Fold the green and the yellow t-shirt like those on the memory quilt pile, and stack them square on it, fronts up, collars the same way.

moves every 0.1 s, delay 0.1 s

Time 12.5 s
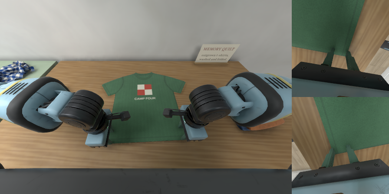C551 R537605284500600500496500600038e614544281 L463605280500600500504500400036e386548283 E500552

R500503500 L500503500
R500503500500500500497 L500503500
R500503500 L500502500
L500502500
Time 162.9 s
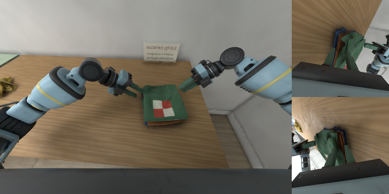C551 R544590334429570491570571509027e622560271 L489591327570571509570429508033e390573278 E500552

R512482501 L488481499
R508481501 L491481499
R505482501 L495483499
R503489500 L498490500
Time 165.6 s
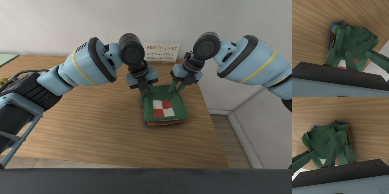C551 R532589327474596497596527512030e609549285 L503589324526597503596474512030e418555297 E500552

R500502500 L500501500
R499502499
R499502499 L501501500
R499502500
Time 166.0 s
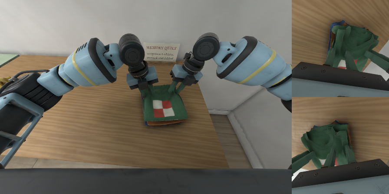C551 R532590327474596497596527511030e609549285 L503589324526597503596474512030e418555297 E500552

R500502500 L500501500
R500502500
R500502500 L500501500
R499502500
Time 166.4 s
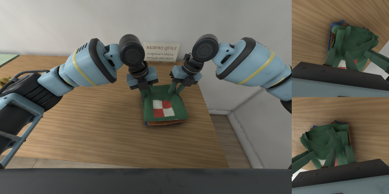C551 R531591327474596497596527512030e609550285 L503589324526597503596474512030e418555297 E500552

R499502500
L500501500
R500502500
L500501500
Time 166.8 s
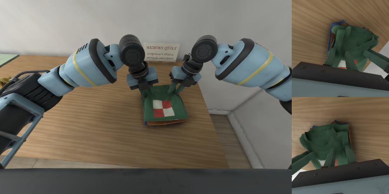C551 R531591327474596497596527512030e609550285 L503590324526597503596474512030e418555297 E500552

R499502500
R499502500 L501501500
hold
R500502500
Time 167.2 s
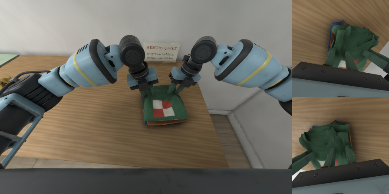C551 R531592327474596497596527512030e609550285 L503590324526597503596474512030e419556297 E500552

L500501500
hold
hold
hold
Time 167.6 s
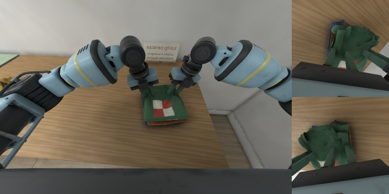C551 R531592327474596497596527512030e608551285 L503590324526597503596474512030e419556297 E500552

R501496500 L499498501
R503490500500500499500 L498494501500501500500
R507480500 L496487500
R510473499 L493480498
R512470498 L489474495500500501500
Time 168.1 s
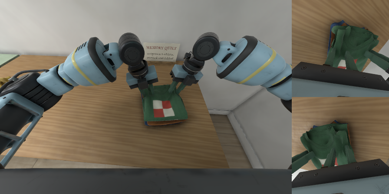C551 R533586327474597497596526511030e610547284 L502586324526597503596474511030e417553297 E500552

R513471497 L487472494
R511478497 L489477494
R507487498 L492484496
R503495499 L497492498
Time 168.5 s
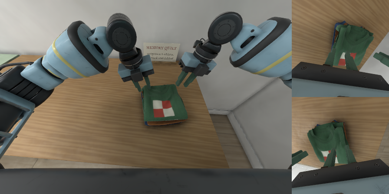C551 R538576326474597497596526512030e612544283 L497576322525597503596474511030e415549297 E500552

R501498500
hold
hold
R500499499500498500500 L496499499501502500500
R500499499501496500500 L492499499501505500500
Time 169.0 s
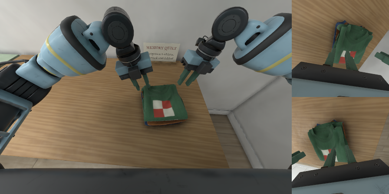C551 R539575326474597497596526512030e612543283 L496574321525597503596474511030e414548297 E500552

R501498498502493499500 L485498499502509501500
R502497496502490499500 L480497499502513501500
R502496496502488499500 L477497498503515501500
R501497496503488499500e502495499 L476497499503516501500e481495493
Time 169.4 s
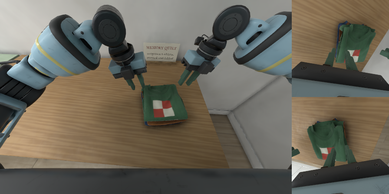C551 R539574325476597497594525522030e612543283 L491573321525597502597475498030e410548295 E500552

R501497496503488499500 L475497498503516502500e482496493
R502496496503488499500 L475496498503516502500e481497492
R502496496503488499500 L475496498503516501500e483498492
R502496496503487499500 L475496499503516501500
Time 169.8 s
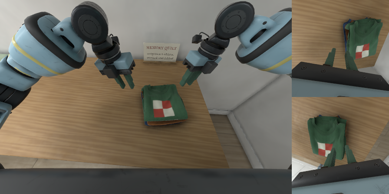C551 R540572323478597497588521542030e613541282 L478572320523597501593478470030e399547291 E500552

R502496496503487499500 L476497499503515501500
R502497496503488499500 L476497499503515502500
R502497496503488499500 L475497498503516502500
R502496495503488499500 L475497498503516502500e482492489
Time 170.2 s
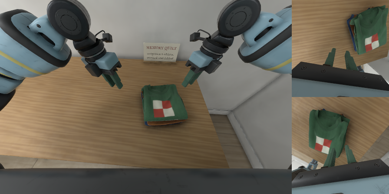C551 R541570321480598498579518559030e614541282 L468570319521598501584482448030e392547287 E500552

R502496495503488499500 L475496499503516501500e480487487
R502496496503488499500 L475496499503516501500e483491488
R502496496503487499500 L476496499503516501500e486496489
R501497496503487499500 L476497499503515502500
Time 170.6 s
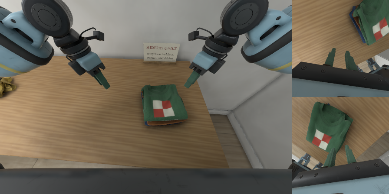C551 R542569319481598499566514573030e614540281 L457569318520598500569486429030e384543282 E500552

R501497496503488500500 L476497498503515502500
R502497496502489499500 L478497498502514501500
R502497497501492499500 L484497499502510501500
R500498499501495500500 L489499500501506501500
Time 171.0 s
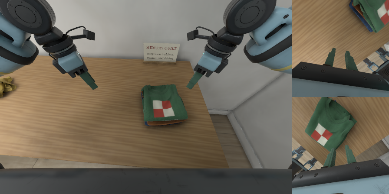C551 R542567318483599499553510584030e615540281 L447567318518598500552490415030e379543277 E500552

R500500500 L495500500501503500500
L499500500500501500500
hold
hold
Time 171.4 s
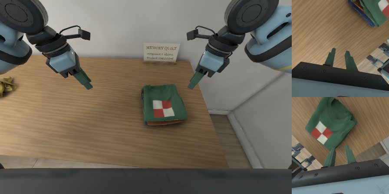C551 R542567317483598500550509586030e615540281 L445567318518598500549491413030e378544277 E500552

hold
B500502500
B500503500
B500505500
B501507500
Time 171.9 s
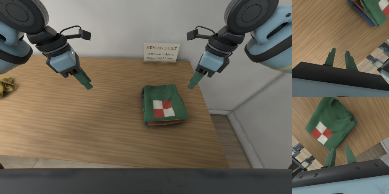C551 R542567317482598500550509586030e614540281 L445567318517598500549491413030e378543277 E500552

B501509499
B500510499
B500511499
B501513500
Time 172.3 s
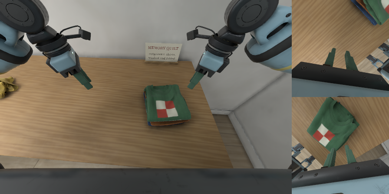C551 R542567317482598499550509586030e614540281 L445567318517598500549491413030e378543277 E500552

B501515500
B501517499
B501518499
B501519499
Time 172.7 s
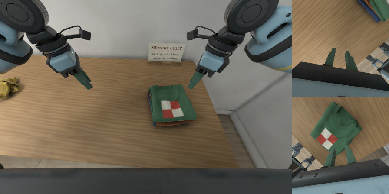C551 R542567317482598499550509586030e615540281 L445567318517598500549491413030e378543277 E500552

B501521499
R500500500 B501523499
B501524499
B502525499
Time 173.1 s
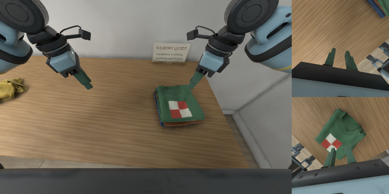C551 R542567317482598500550509586030e613540281 L445567318517598500549491413030e377543277 E500552

B502527499
B502528498
B501529498
B501530499
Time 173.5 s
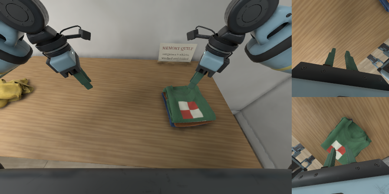C551 R542567317482598500550509586030e613540281 L445567318517598500549491413030e377543277 E500552

B502531499
B502532498
B502534498
B502535498
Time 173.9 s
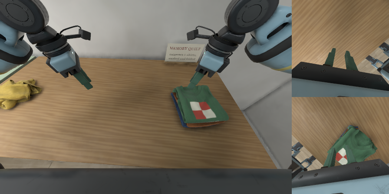C551 R542567317482598499550509586030e613540281 L445567318517598500549491413030e376543277 E500552

B502535498
B502536498
B502537499
B502538499
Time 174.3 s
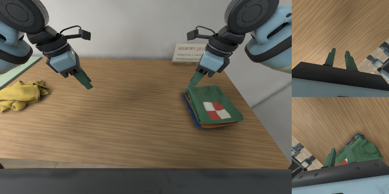C551 R542567317482598500550509586030e613540281 L445567318517598500549491413030e376543277 E500552

B502538498
B502539498
B502539498
B502540498
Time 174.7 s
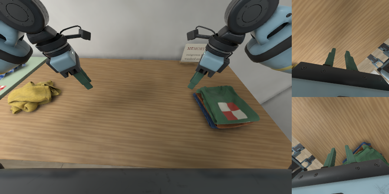C551 R542567317482598500550509586030e613540281 L445567318517598500549491413030e376543277 E500552

B502540498
B502540498
B503540498
B503541498
